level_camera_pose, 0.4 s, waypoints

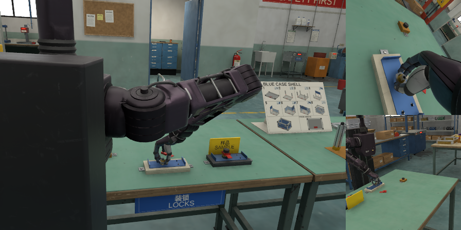R -14 470 917, 1 100 0, -79 0 61, 22, tips 12 22 104, 20 57 106, 5 57 105, -8 34 48, -18 34 44. Base. Camera 504, 2 30 95, 100 -5 0
R496617479501600500421500561022t500500500i500500500m500500500r500500500l500500500 B500500500

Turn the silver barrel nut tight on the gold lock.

R496618479500600500442500582007t503517495i499491498m500492497r499501499l500501499
